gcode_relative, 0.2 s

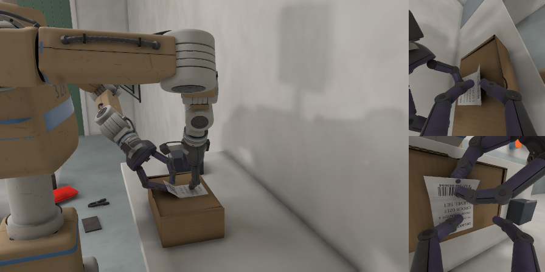R 399 28 114, 1 50 -87, 2 87 50, 55, tips 0 -34 145, 0 38 147. L 332 4 110, 48 -71 -52, -73 0 -68, 8, tips 0 13 145, 0 -12 146. Base. Camera 165 -878 509, 28 91 -29, 95 -30 -1

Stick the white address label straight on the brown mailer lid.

T1 G91 G1 X-16.2 Y-0.2 Z-1.3 A0.0 B0.0 C0.0 S61.4
T1 M100 (thumb) 0.0 -1.0 -0.2
T2 G91 G1 X0.0 Y0.0 Z0.0 A0.0 B0.0 C0.0 S15.7
T2 M100 (thumb) 0.0 2.2 1.1
